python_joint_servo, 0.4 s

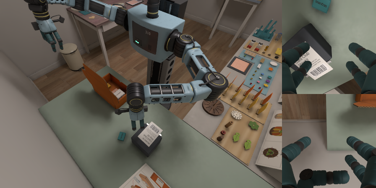R joints 119 49 -93 83 -78 104 124, 521 -280 332, 14 0 -99, -1 100 0, 58, tips 19 -37 131, 19 37 131, -19 37 131, -19 20 93. L joints 90 61 -87 104 -90 93 -86, 472 279 140, 0 1 -100, -63 -78 0, 63, tips 19 40 131, 19 -40 131, -19 -40 131, -19 40 131. Torso joints 655. Base. Camera 666 482 752, -43 -40 -81, -68 73 0
right.servo_j([2.072, 0.864, -1.629, 1.455, -1.361, 1.811, 2.173])
right.gripper.move(0.058)
right.move_thumb(0.019, -0.037, 0.131)
right.move_index(0.019, 0.037, 0.131)
right.move_middle(-0.019, 0.037, 0.131)
right.move_ring(-0.019, 0.020, 0.093)
left.servo_j([1.571, 1.063, -1.517, 1.807, -1.564, 1.627, -1.502])
left.gripper.move(0.063)
left.move_thumb(0.019, 0.040, 0.131)
left.move_index(0.019, -0.040, 0.131)
left.move_middle(-0.019, -0.040, 0.131)
left.move_ring(-0.019, 0.040, 0.131)
torso.move(0.655)
base.move(0.000, 0.000, 0.000)

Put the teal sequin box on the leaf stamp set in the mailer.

right.servo_j([2.073, 0.865, -1.629, 1.458, -1.360, 1.811, 2.174])
left.servo_j([1.523, 0.765, -1.534, 1.432, -1.611, 1.567, -1.909])
